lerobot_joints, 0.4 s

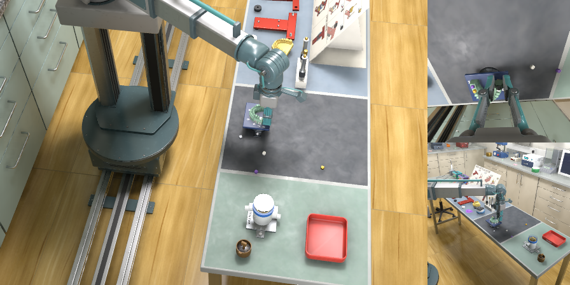R joints -57 90 142 140 0 -90 149, 456 621 928, 0 0 -100, 100 -5 0, 17. Torso joints 661. Base. Camera 1635 642 2367, -59 -10 -80, -15 99 -1
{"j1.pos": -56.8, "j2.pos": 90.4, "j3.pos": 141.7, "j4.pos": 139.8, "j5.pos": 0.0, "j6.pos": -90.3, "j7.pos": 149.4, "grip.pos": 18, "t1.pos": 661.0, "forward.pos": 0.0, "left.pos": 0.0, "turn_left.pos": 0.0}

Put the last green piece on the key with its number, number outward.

{"j1.pos": -56.7, "j2.pos": 90.1, "j3.pos": 142.2, "j4.pos": 140.3, "j5.pos": 0.0, "j6.pos": -90.5, "j7.pos": 149.3, "grip.pos": 16, "t1.pos": 661.0, "forward.pos": 0.0, "left.pos": 0.0, "turn_left.pos": 0.0}
